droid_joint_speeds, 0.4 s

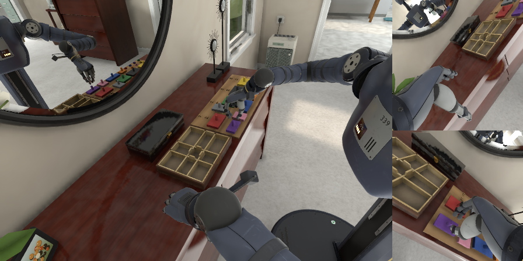R joints 20 61 -24 130 35 -88 61, 467 -316 862, 1 1 -100, 96 -29 1, 21, tips 15 28 124, 24 65 126, 6 65 125, -10 40 66, -21 39 60. L joints 101 63 -100 109 -90 51 -173, 539 226 951, 0 0 -100, -77 64 0, 96, tips 15 12 123, 21 -106 124, 4 -106 125, -13 -107 122, -28 -104 102. Torso joints 628. Base. Camera 443 475 1461, 19 -73 -65, -98 -18 -9

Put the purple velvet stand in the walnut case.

[0.00, 0.00, -0.01, 0.01, -0.02, -0.02, 0.01, 0.77, 0.000, 0.000, 0.000, 0.000, 0.000, 0.000, 0.000, 0.000, 0.000, 0.000, 0.000, 0.000, 0.000, 0.000, 0.000, 0.00, 0.00, 0.00, 0.00, 0.00, 0.00, 0.00, 0.00, 0.000, 0.000, 0.000, 0.000, 0.000, 0.000, 0.000, 0.000, 0.000, 0.000, 0.000, 0.000, 0.000, 0.000, 0.000, 0.000, 0.000, 0.000, 0.000]
